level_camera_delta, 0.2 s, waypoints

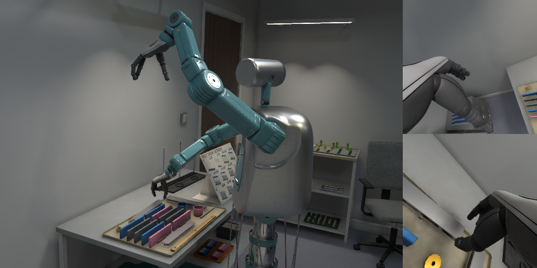R -198 684 1816, 3 100 5, -90 0 43, 29, tips 15 16 125, 15 77 126, 6 44 75. L -185 44 1345, 0 100 0, 100 0 -7, 96, tips 15 12 123, 21 -106 124, 4 -106 125. Base. Camera 750, 1 18 98, 100 -4 0

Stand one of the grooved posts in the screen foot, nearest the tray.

R501500499500500500501t499500500i500500500m500499500 B500500500
